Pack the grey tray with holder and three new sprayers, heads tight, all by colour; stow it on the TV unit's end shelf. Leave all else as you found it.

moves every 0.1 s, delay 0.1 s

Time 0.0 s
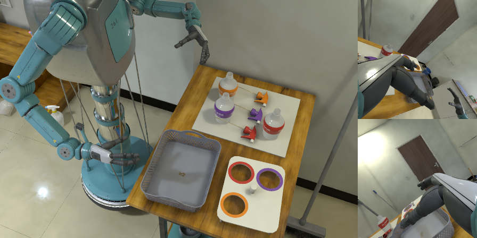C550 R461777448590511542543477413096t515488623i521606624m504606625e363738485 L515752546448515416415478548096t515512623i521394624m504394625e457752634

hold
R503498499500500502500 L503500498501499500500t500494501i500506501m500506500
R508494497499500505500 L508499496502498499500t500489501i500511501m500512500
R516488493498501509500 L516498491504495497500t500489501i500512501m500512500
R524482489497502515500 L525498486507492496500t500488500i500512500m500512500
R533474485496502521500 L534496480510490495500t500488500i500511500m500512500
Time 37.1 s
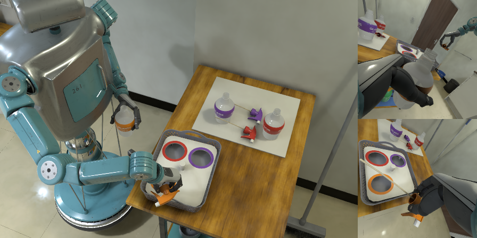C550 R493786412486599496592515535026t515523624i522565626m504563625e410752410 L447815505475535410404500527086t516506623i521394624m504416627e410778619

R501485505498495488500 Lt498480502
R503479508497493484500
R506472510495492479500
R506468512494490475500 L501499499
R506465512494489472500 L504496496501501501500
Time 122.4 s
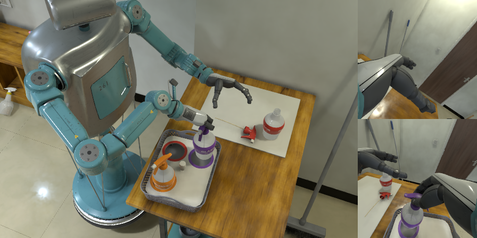C550 R526768470532586540585493448011t515543624i521567625m504570624e438741413 L552756482522526406403500477096t516518620i521388621m504388622e499784580

R498506502499500502500
R498516503499500502500
R498525502499500502500e499509502
R499529501e498512502
R500528500e497513502
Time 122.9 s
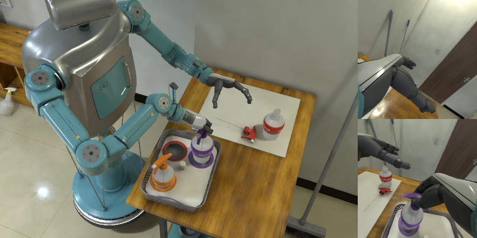C550 R525776471529588538585495448011t515543624i521567625m504570624e438743414 L552756482522526406403500477096t516518620i521388621m504388622e499784580

R500523500
R500517500
R499512500
R500508500t503509497i500491498
R500505500t501503499i500497499
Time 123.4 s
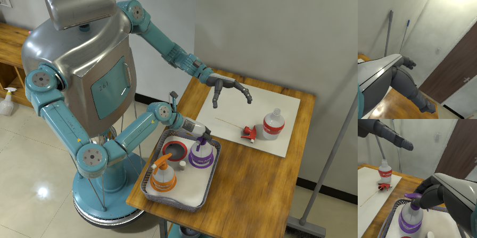C550 R525786471529588539585495448011t515543624i521567625m504570624e437749415 L552756482522526406403500477096t516518620i521388621m504388622e499784580

Rt500499500i500501500m500501500
Rt500499500m500502500
Rt500498500i500502500m500503500
Rt500498500i500502500m500503500
Rt500492500i500506500m500506501
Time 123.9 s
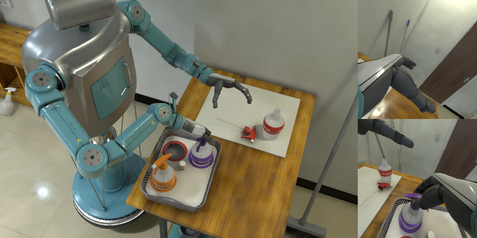C550 R525787471529588538585495448015t515540624i521569625m504573624e436750415 L552756482522526406403500477096t516518620i521388621m504388622e499784580

Rt500483500i500508500m500508501
Rt500483500i500506500
Ri500502500m500502500
Ri500498500m500499500
Ri500497500m500497500
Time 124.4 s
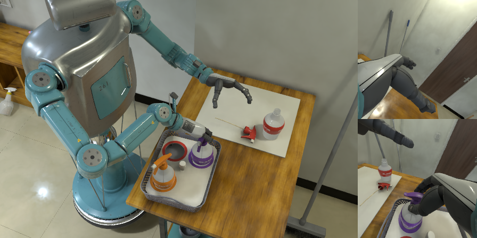C550 R525787471529588538585495448040t515523624i521576625m504580625e436750415 L552756482522526406403500477096t516518620i521388621m504388622e499784580

Ri500496500m500496501
Rm500495501
Rm500495500
hold
hold
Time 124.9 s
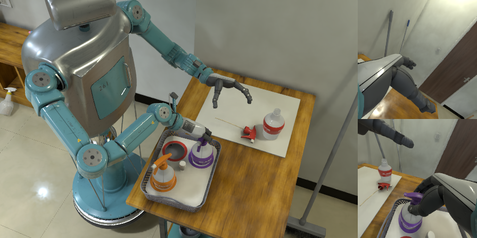C550 R525787471529588538585495448036t514522624i521572625m504574625e436750415 L552756482522526406403500477096t516518620i521388621m504388622e499784580

R499495499t501496500i500503500m500502500 L505502504
R499488498 L510505509500499500500
R499480498 L518510517501498501500e502496516
R498475497 L526515523501497501500e502494522
R498477497 L534521530502496501500e501493526
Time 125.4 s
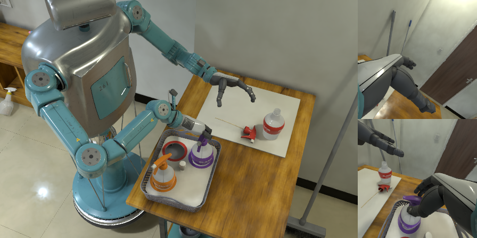C550 R524781471529588539585494448042t515518624i521575626m504575625e437748414 L558759488524527407403499475096t516518620i521388621m504388622e499784584

R498484498 L539528535502495501500e498493527
R499491499 L540534536502495500500e496495524
L538539535502496500500e495497519
L536543532502496501500e495499513
L534546530502496501500e495501506
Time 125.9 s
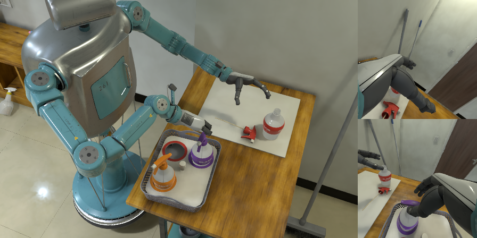C550 R524775470529588538585495448042t515518624i521575626m504575625e437743412 L578777506530530410405499468096t516518620i521388621m504388622e498780596

L531549528502496501500e495503500
L528549526502496500500e496505495
L524544522502496500500
L519536517
L513525512501498501500
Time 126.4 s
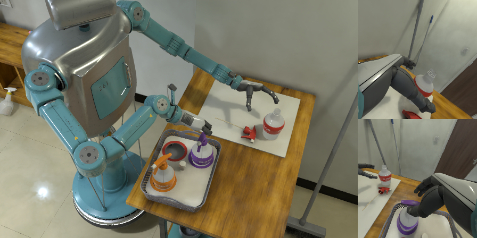C550 R524775470529588538585495448042t515518624i521575626m504575625e437743412 L593801519536533413408500462096t516518620i521388621m504388622e496782596

L509516508
L504508504
hold
hold
hold
L502501496
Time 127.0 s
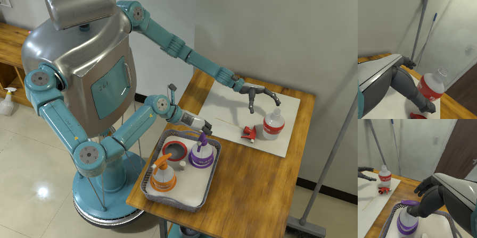C550 R524775470529588538585495448042t515518624i521575626m504575625e437743412 L597807522537534414408499461096t516518620i521388621m504388622e497782594

L505504492
L508507486
L510509481
L512511474
L513512470
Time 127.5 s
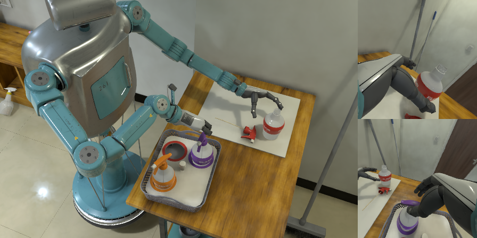C550 R524775470529588538585495448042t515518624i521575626m504575625e437743412 L600810517537534413408499461096t516518620i521388621m504388622e499783587

L512511471
L510509476t500498501i500503502m500502502
L507507483t500496502i500505503m500505503
L504505489i500506503
L502502495t500497502i500507503m500506502
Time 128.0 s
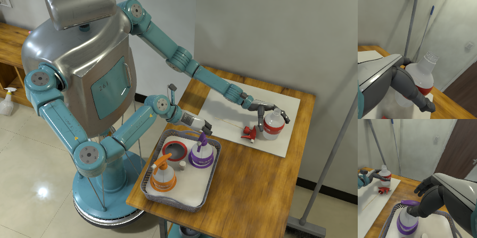C550 R524775470529588538585495448042t515518624i521575626m504575625e437743412 L605815504536534413408499461096t515516621i521390622m504390623e504780568

Lt500497502i500506502m500505501
Lt500499501i501500500m500505501
Lt500501499m500505500
Li500498499m500505500
Lm500504500
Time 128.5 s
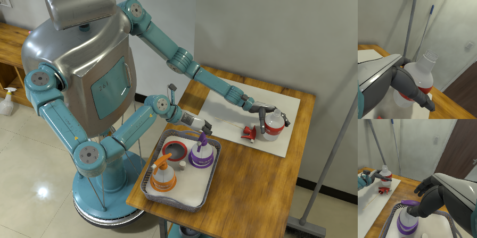C550 R524775470529588538585495448042t515518624i521575626m504575625e437743412 L606816502537534414408499461096t515515622i521394624m504398626e505780566

Lm500505500
Li500499500m500505500
Lm500505500
Lm500505500
Lm500505500
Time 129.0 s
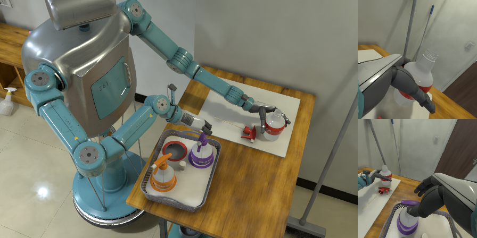C550 R524775470529588538585495448042t515518624i521575626m504575625e437743412 L606816502537534414408499461096t515517620i521390623m504405625e505780566

Lm500505500
Lt500495503i500505502m499500500
Lt500481506i499511504m500503500
Lt500469507i499518505m500507499
Lt500464505i499522505m501511499
Li499522505m500512499
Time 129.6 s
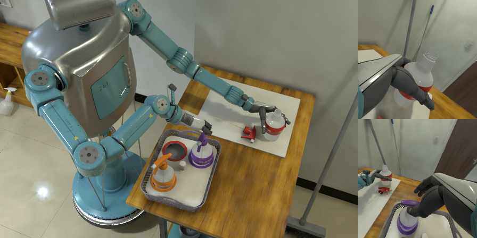C550 R524775470529588538585495448042t515518624i521575626m504575625e437743412 L606816502537534414408499461090t515507625i521395624m504409625e505780566

Lt500475502i499520504m500513499
hold
hold
R498502494499498500500 L500494500
R495505487498494501500 L499485500
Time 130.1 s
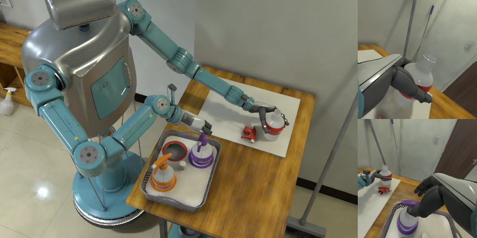C550 R524775470529588538585494448042t515518624i521575626m504575625e437743412 L606816502537534414408499461079t515501626i521401626m504412626e505780566

R490509477496489501500 L494472499500499499500
R487511467494484501500e472490479 L486463497500498500500e491509523
R482515457492479502500e466485477 L472456495500496500500e484513523
R480518450490475503500 L461451494500495500500
R480521450489472503500 L456449494499494499500
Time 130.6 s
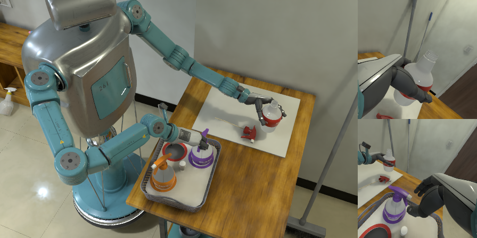C550 R516781453516592535596493475042t515518624i521575626m504575625e425740404 L598798501541535416410499456079t515501626i521401626m504413626e501783575

R483522454489471502500 L454449493499494499500
R489521462488470502500 L452452493500493500500e482512494
R493521469488470502500 L449455493500493500500e483510489
R497522478488470503500 L446459492500493500500t499479502i500514502e481510481
R500522485488470503500 L443463490500492500500e485507479
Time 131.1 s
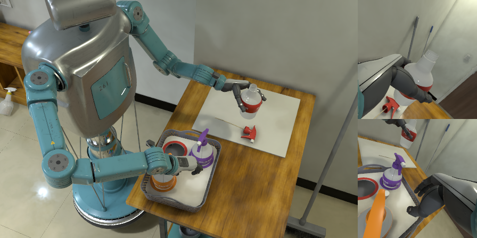C550 R509793431497598518596497528042t515518624i521575626m504575625e417737400 L572773498551535421416499445079t515501626i521401626m504413626e489791575

R504522492488470502500 L440468490500492500500e493503481
R507521497488472502500 L440473490499492499500e505497485
R508519500490475502500 L447479491499493499500e507496483
R508515501492480502500 L456485493500494500500e499498478
R505511501494486501500 L468490494500496500500e493500479
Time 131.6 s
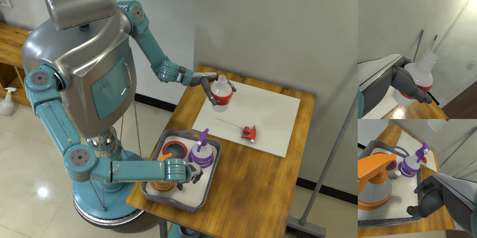C550 R512804427490599495571511570042t515518624i521575626m504575625e431741407 L543759494562534429425499434079t514501626i521403626m504412626e487792566

R503506500495491500500 L479493495500497500500e493500484
R501503500497495500500 L490496497
L497499498t501479502i499511502m501510500
L500500499
hold
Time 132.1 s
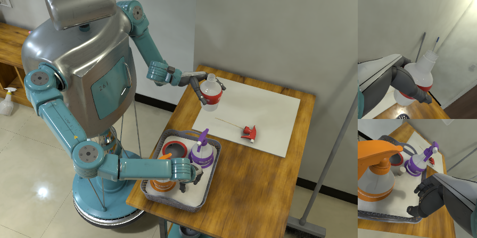C550 R513807427490599488562515577042t515518624i521575626m504575625e436742411 L535756493565534432428499431079t514501626i521403626m504412626e484792559

B501501501
B504508509
B509519524
Lt501480502m500510499 B515532541
B520543553
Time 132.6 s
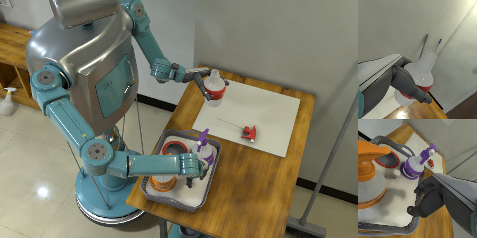C550 R522806435491599488558515580042t515518624i521575626m504575625e443742414 L541756501568534435431500428080t514501626i521402626m505412626e487792563

B523550561
B524552564
B523550562
B520544554
B515533541
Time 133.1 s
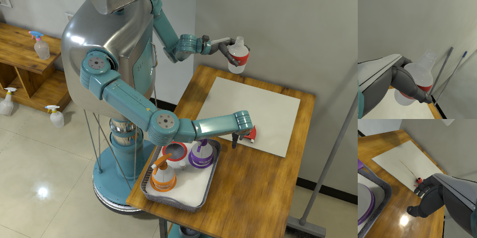C550 R565807482493599486538515591042t515518624i521575626m504575625e491742442 L568757551581534452449499414080t515501626i521402626m504412626e500792597

B509520526
B503508510
hold
hold
hold
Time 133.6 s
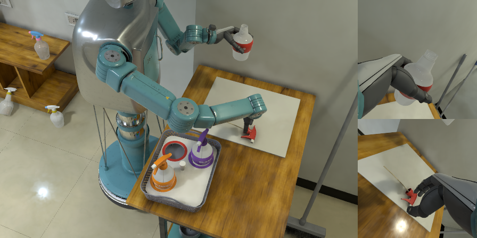C550 R574806496494599486533515593042t515518624i521575626m504575625e507742455 L573756565584534457455499411080t515501626i521402626m504412626e503792611

hold
hold
Lt502480502i499512502m500509499
hold
hold
R501502504 L499503496
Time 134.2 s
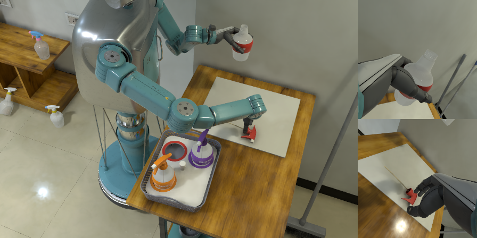C550 R574806496494599486533515593042t515518624i521575626m504575625e507742455 L573756565584534457455499411079t516501626i521402626m504412626e503792610

R502504509 L498507491
R503508516 L497513485
R505511523 L496517479
R506513526 L495522472
R505513525501500500500 L494526468e492502487
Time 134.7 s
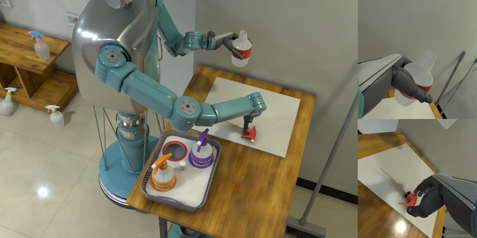C550 R575809502494599486533515593042t515518624i521575626m504575625e509744459 L572761559584534458455499411079t516501626i521402626m504412626e500793607

R504509519 L494525470
R503505512 L495520475
R501503506 L496514482501501500500
L497509488t499480502i500511502
L499505495
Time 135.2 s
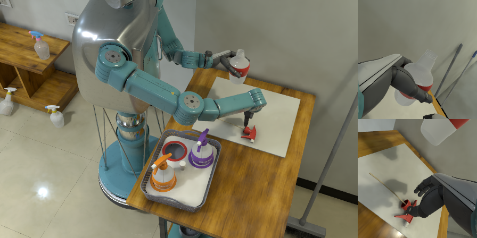C550 R577814511494599487533514593042t515518624i521575626m504575625e512746467 L569773545584534458455500411079t516501626i521402626m504412626e496794601

L500502499
hold
hold
R501504498
R501509497
R501517496
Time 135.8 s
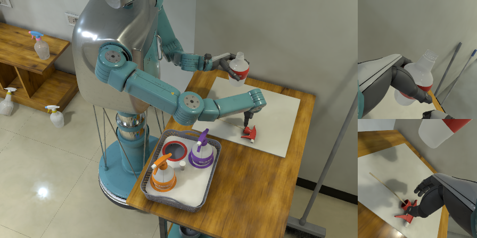C550 R577814511494599487533514593042t515518624i521575626m504575625e512747467 L569774544584534457454500411080t515502626i521402626m504412626e496794600

R501522495
R500525497
R500523499t500503500i500497500m500497500
R500519500t500505500i500495500m500495500
R500512500i500495500m500495500
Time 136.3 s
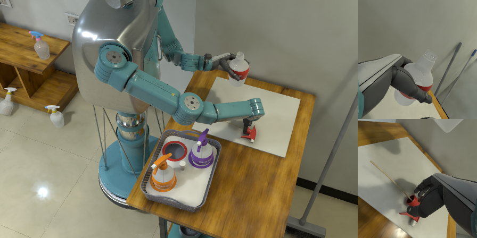C550 R577826509494599487533514593041t515518624i521575626m504575625e511752472 L569774544584534457454500411080t515502626i521402626m504412626e496794600

R500506500t500504500i500494500m500495500
Rt500503500i500494500m500495500
Rt500503500i500494500m500495500
Rt500498500i500500499m500498500
Rt500505499i500496499m500499499
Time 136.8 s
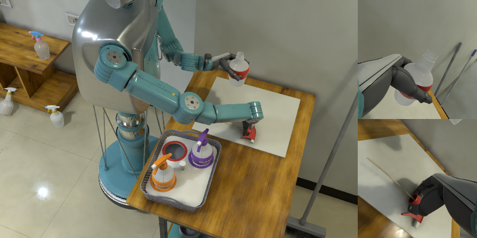C550 R577829509494599487533514593030t515522624i521567626m504567626e511754474 L569774544584534457454500411080t515502626i521402626m504412626e496794600

Rt501512498i500493498m500498499
Rt501517496i499490497m500496498
R500495500
R500488500t501516496i499489497m500495498
R500478500e502486488
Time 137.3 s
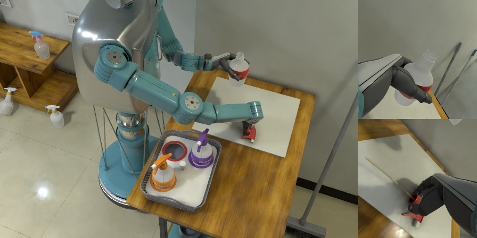C550 R577828509494599487533514593028t515524624i521567625m504567625e511754473 L569774544584534457454500411080t515502626i521402626m504412626e496794600

R500469500e502482484
R500457500m501495499e502477481
R500449500500500501500e501474482
R500443500e502471485
R500442500e501470488
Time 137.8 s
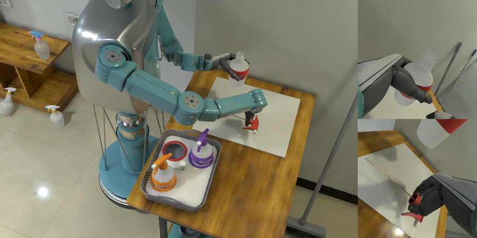C550 R578809509494599486533515593027t515524624i521567625m504567625e512744465 L569774544584534457454500411080t515502626i521402626m504412626e496794600

R500443500
R500446500
R500454500
R501463500
R500475500
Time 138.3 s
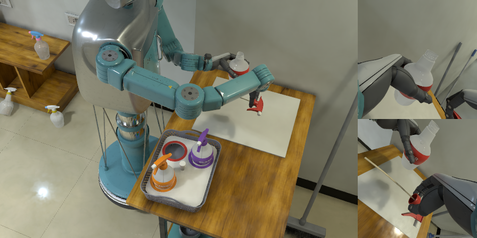C550 R577781509494599487533515593027t515524624i521567625m504567625e512729460 L569774544584534457454500411080t515502626i521402626m504412626e496794600

R500484500
R500492500
hold
hold
hold
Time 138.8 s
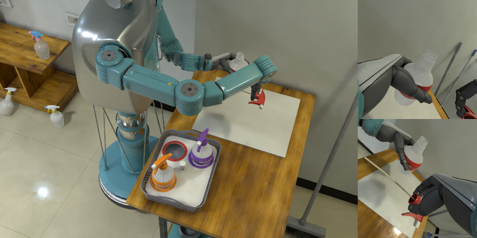C550 R577773509493599487533515593027t515524624i521567625m504567625e512726461 L569774544584534457454500411080t515502626i521402626m504412626e496794600

B496499496
B487496486
B473492471
B460489457
B450488446
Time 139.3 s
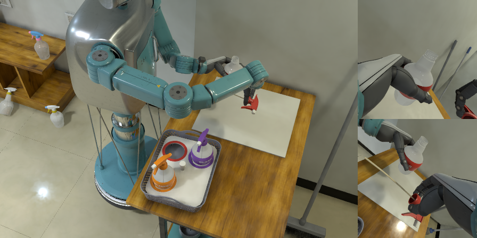C550 R567773501492599487538515591027t515524624i521567625m504567625e502726457 L560774536581535452449500414080t515502626i521402626m504412626e492794598

B444487440
B443486439
B446487443
Rt503515496 B453489450
B464491461
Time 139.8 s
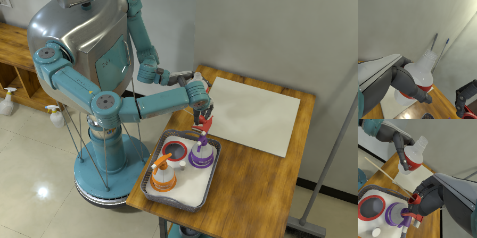C550 R520773476490599489557514581027t515524624i521567625m504567625e449726448 L521774511569534436432500427080t515502626i521402626m504412626e469794587

B478494475
B491498490
hold
hold
hold
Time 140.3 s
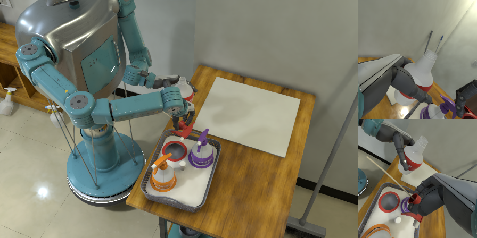C550 R507773471489599490562515577027t516524624i521567625m504566625e429726447 L510774507564534432427500432080t515502626i521402626m504412626e460794585

hold
hold
Rt500515496
hold
hold
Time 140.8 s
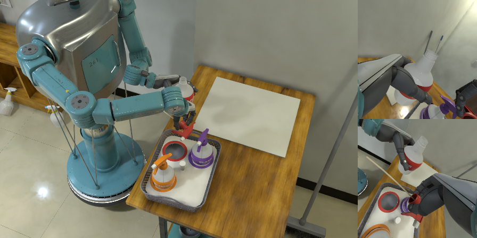C550 R507773471489599490562515577027t516524624i521567625m504566625e429726447 L510774507564534432427500432080t515502626i521402626m504412626e460794585

R500497500500499497500
R501492500500499493500
R502486499500498487500 L500500499500503501500
R503480499501496481500 L500499498501506502500
R503474498501495475500 L502499498502510503500t501479502i499510502
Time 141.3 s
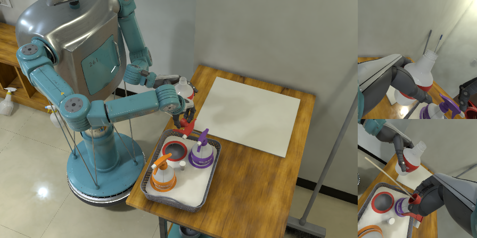C550 R508768471504599489562506579027t515524624i521567625m504566625e425726444 L510774506562535430425500434080t515502626i521402626m504412626e461794585

R504470498501494471500 L503499496502515504500
R505469498501493469500 L503500494503520506500e521497519
R506469498501493469500 L504499493504524507500e530493521
R506470498501494469500 L505499492504526508500e532490522
R506470498501494469500 L505499492504527509500e530488521
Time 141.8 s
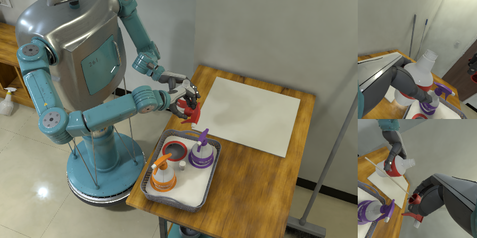C550 R512752470555583495546475585027t515524624i521567625m504566625e411731435 L511774503532544416408494462080t515501626i521401626m504412626e469793593

R506470498501493468500 L504499491504528509500e531485519
R507471498501493468500 L505499490504528509500e532482516
R508472497501494468500 L506500490504528509500e532479512
R509472497501494468500 L505500489504528509500e532477508
R509472497501494469500 L505500489504528509500
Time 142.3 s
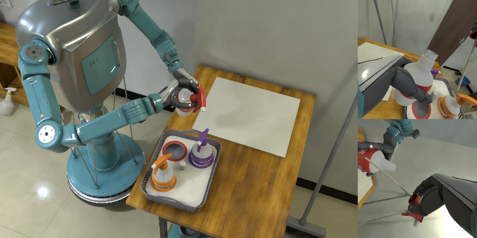C550 R517734469592539505515454588027t515524624i521567625m504566625e404745435 L511774498480552417403479511080t515501626i521401626m504412626e485784602

R509473497500494470500 L505500489504528508500
R508477497500495472500 L506500489504527508500
R507481498500496477500 L505501488504526508500
R506486499500497484500 L503500489503522507500
R504491500500498490500 L502500491503518506500
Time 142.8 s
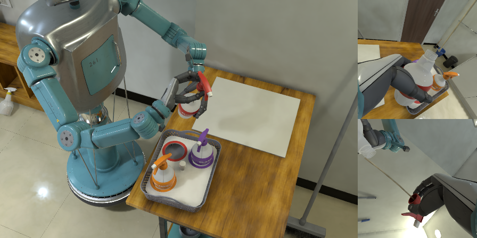C550 R522720468599492515483454587027t515524624i521567625m504566625e415762449 L512774492436550441423464553080t515501626i521401626m504412626e499771598

R501495500500499495500 L500500494502512504500
R500498500500500498500 L500500497501508502500
hold
hold
hold
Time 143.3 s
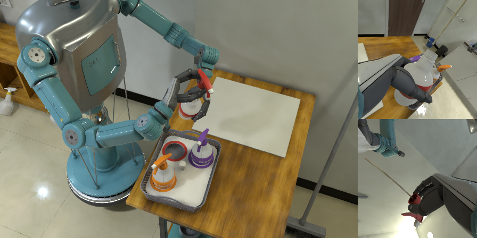C550 R522718468598485516479455587027t515524624i521567625m504566625e419763452 L512774491425548454435459564080t515501626i521401626m504412626e501766591

R500499500500500501500 L500499499
R500497500501500502500 L500498499
R501495500501500503500 L501496498
R501493499501500504500 L501495498
R501493499501500503500e499491493 L501493498
R501496500501499503500 L501491497t499480502m500508500
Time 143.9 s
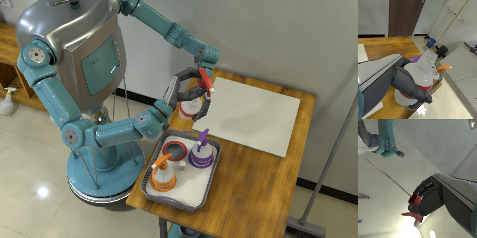C550 R523716468598489516481453586027t515524624i521567625m504566625e418761451 L512772490425548454435459564080t515501626i521401626m504412626e502765590

L501490497
R500500501 L502490497
R500502502t502515497m500495498 L502490496
R500505503 L502489496
R499512505 L502489496501499500500
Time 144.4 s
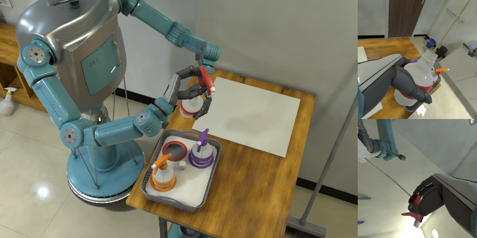C550 R523716469598492516482451585027t515524624i521567625m504566625e418760450 L513767488425548454435459564080t514501626i521401626m504411627e503761587

R498519508 L502489497
R497527512 L501490497
R496531514 L501491497
R496529514 L501492497
R497525512500499500500e492514507 L501494498
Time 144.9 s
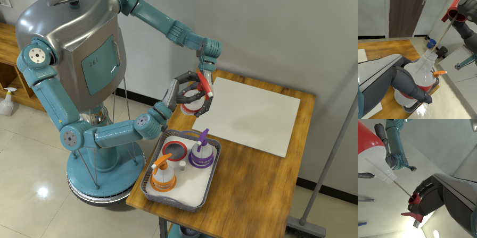C550 R522727473598492516482451586027t516524624i521566625m504566625e415767453 L514762487426548454434458563080t514501626i521401626m504411627e504759585

R497518509 L501496499
R498512505 L501497499
R499505503
Lt501480502i500511502m500509499
R500500500
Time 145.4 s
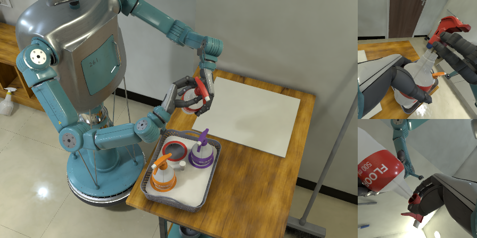C550 R520735478598491517481451585027t516524624i521566625m504566625e413772456 L514760486426548454434458563080t514501626i521401626m504411627e505757584

hold
hold
R499502500501500500500 L500499500500500501500
R498505500
R498506502 L501497499
R499505503 L501496498
